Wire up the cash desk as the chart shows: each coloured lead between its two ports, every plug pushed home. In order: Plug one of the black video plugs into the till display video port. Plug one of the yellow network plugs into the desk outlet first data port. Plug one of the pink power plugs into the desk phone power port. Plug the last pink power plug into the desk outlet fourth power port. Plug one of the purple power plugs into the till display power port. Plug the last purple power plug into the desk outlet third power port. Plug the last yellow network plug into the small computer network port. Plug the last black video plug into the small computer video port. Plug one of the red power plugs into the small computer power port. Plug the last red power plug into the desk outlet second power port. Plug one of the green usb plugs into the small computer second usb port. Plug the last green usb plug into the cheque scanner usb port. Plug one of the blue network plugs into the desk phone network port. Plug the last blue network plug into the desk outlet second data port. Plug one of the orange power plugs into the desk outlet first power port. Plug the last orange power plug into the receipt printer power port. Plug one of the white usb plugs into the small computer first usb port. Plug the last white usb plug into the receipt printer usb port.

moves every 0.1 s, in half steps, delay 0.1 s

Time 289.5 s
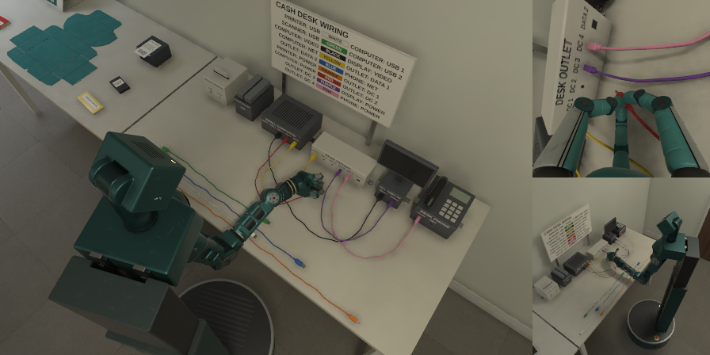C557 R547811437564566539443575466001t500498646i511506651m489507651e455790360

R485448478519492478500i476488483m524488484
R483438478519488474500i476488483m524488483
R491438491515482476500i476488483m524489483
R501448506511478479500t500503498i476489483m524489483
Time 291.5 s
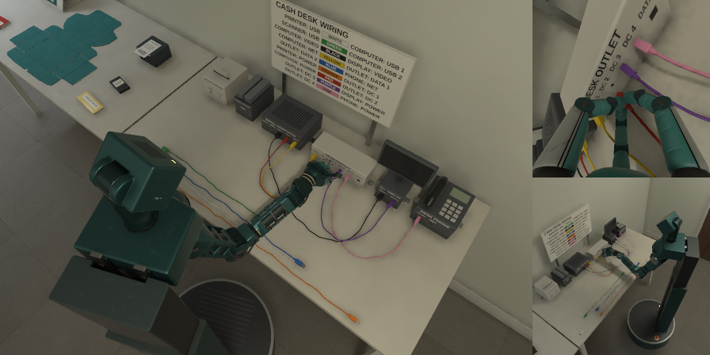C557 R554806450547566558458575448001t500498646i511506651m489507651e468785366

Rt500502498i474490482m526490482
Rt500502499i474490482m526490482
Ri474490482m526490482
Rt500502499i474490482m526491483
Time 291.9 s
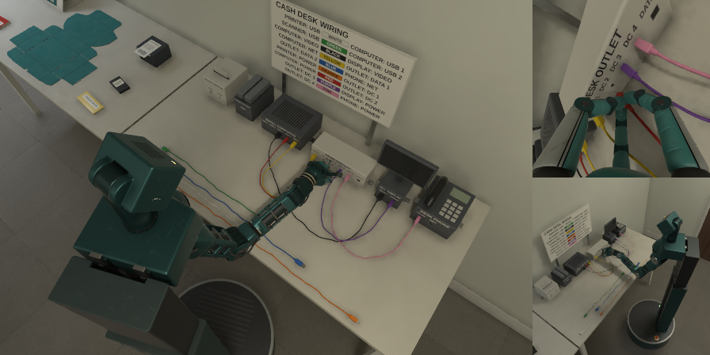C557 R554806450547567558458574448001t500498646i511506651m489507651e468785366

Ri474490482m526490483
Ri474490482m526490482
Ri474490482m526490482
R500500500502500500500t500501499i474490482m526491482
R503500504504500497500i474490482m526491482
R507502505507502495500t500501500i474491483m526491483
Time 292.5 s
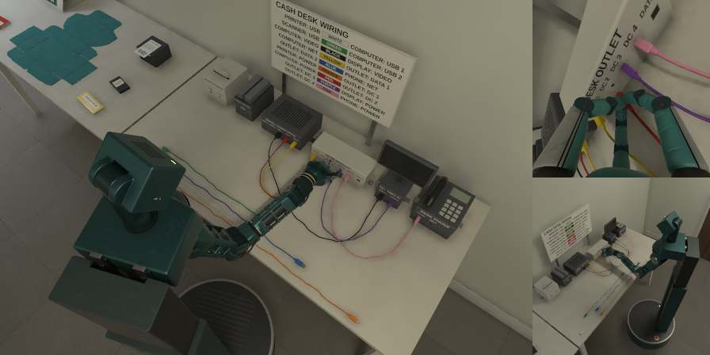C557 R554806450547566558458575449002t500498646i511506651m489507651e468785366

R507502505i474491483m526491483
R505502505i474491483m526491483
R505498507i474491483m526491483
R505498507i474491483m526491483
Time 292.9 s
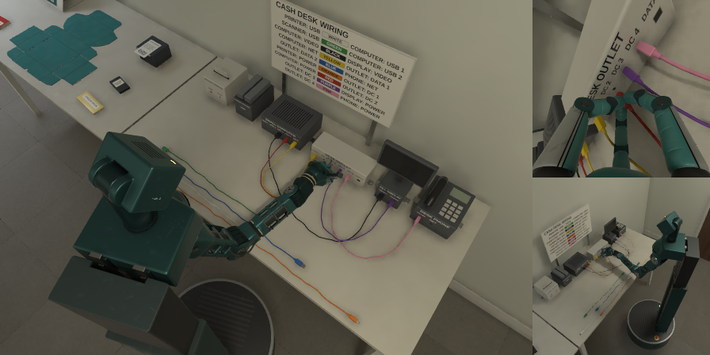C557 R556806451549564559459577451002t500498647i511506651m489507651e469785366

R503500504i474491482m526491483
R503500504i474491482m526491483
R503500504i474491482m526491483
R503498506i474491483m526491483
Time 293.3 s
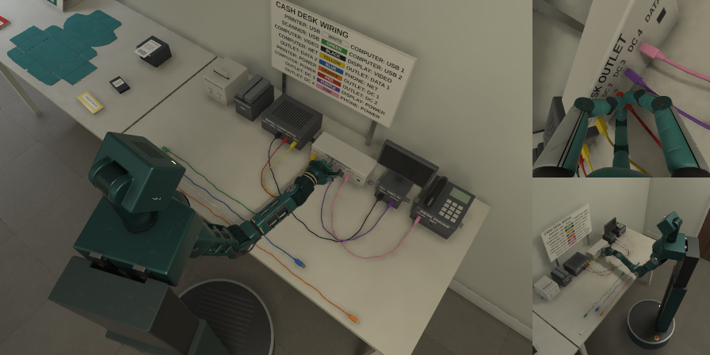C557 R557806452549564559459577451002t500498647i511506651m489507651e470784367

R503500504i474491483m526491483
Rt500500501i474491483m526491483
Ri474491482m526491482
Ri474491482m526491482
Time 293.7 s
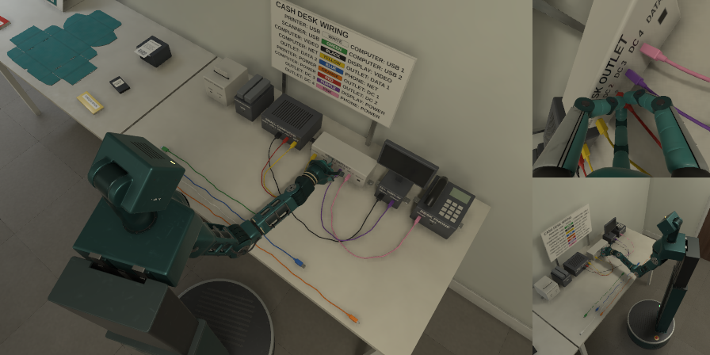C557 R557806452549564559459577451002t500498647i511506651m489507651e470784368

Rt500505497i468487475m532487475
Rt500513491i460482463m539482463
R501502504t500514490i460481461m540482461
R503504506i459481460m540482460
R505504509i460481460m541482460
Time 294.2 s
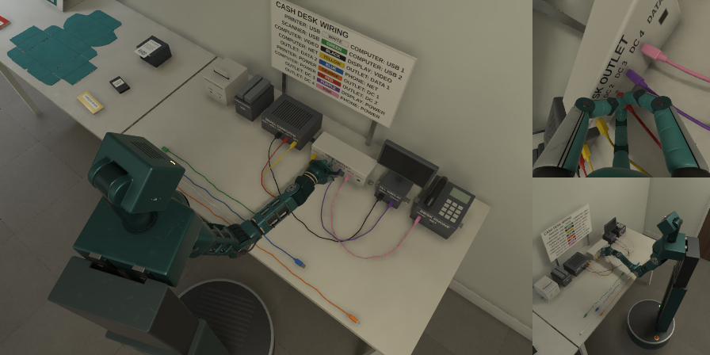C557 R557806452549564560459577451000t500499646i510506651m489506650e471784368

R507504511t500512491i459481460m541482460
R508504513i459482460m541482460
R510506515i459482460m541482460
R510504515t500511492i459482460m541482460
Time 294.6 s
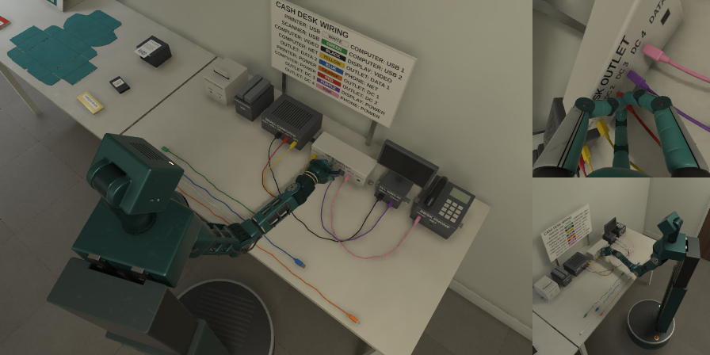C557 R558806453549564560459577451000t500500645i510506650m489506650e471783369

R510504515t500511493i459482460m541482460
R510504515t500517486i464479465m536479466
hold
Rt500516487
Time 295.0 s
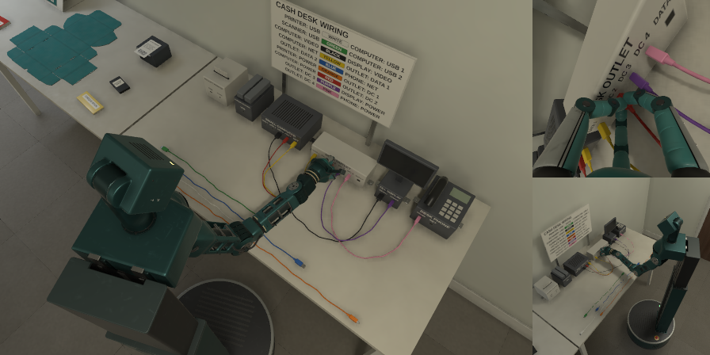C557 R559806454549564560459577451001t500501644i510506650m489506650e472782370

hold
Rm537479465
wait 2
R499504504t500511492i472484477m528484478
R498502500t500503498i491495495m509495495
R498502500t500499500i500500501m499500500
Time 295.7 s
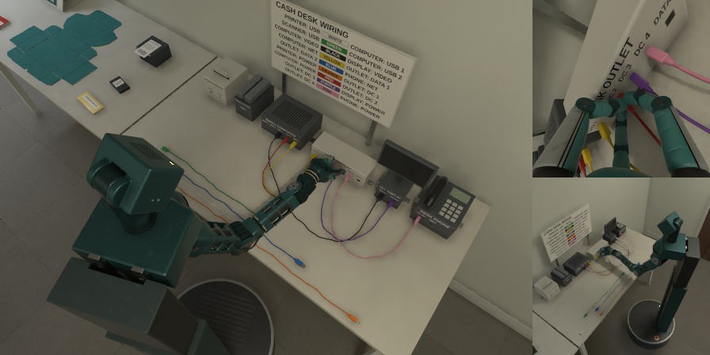C557 R558806454549564560460577451001t500502644i511506650m489506650e472782370

Rt500498500i501500500
Rt500497501i501500500m499500500
R498502500
R496500499t500499500i500500499
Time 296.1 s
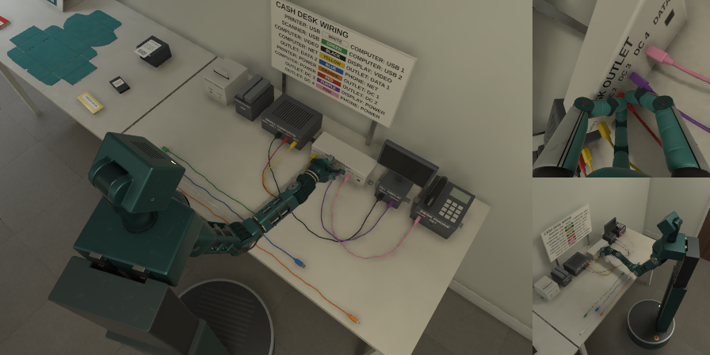C557 R558806454549564560459577451003t500500644i513507652m487508651e472783369

R495496495
R491490491
R486484482
R478482471i498499498
